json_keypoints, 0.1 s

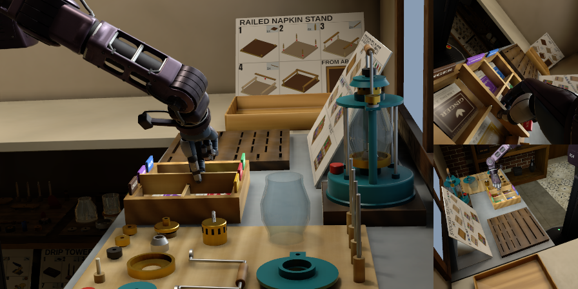R 477 -366 886, 8 -3 -100, 7 100 -2, 2, tips 12 31 105, 19 46 105, 5 45 105, -8 36 47, -18 35 43. Base. Camera 504 -1656 1263, 1 97 -24, 100 -2 -6
{"arm": {"points": [466.9, -363.2, 1005.7, 476.2, -377.2, 886.4, 477.8, -355.6, 886.0], "thumb": [11.8, 31.4, 105.0], "index": [19.3, 46.2, 105.2], "middle": [4.8, 45.1, 105.4], "ring": [-8.1, 35.7, 46.8], "little": [-18.3, 34.9, 42.7]}, "base": [0.0, 0.0, 0.000]}

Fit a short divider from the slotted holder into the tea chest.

{"arm": {"points": [467.2, -363.4, 1004.2, 476.7, -376.7, 884.9, 478.1, -356.7, 884.4], "thumb": [11.4, 42.4, 101.3], "index": [19.3, 41.4, 103.5], "middle": [4.9, 38.7, 102.0], "ring": [-8.2, 35.8, 46.6], "little": [-18.1, 34.9, 42.7]}}
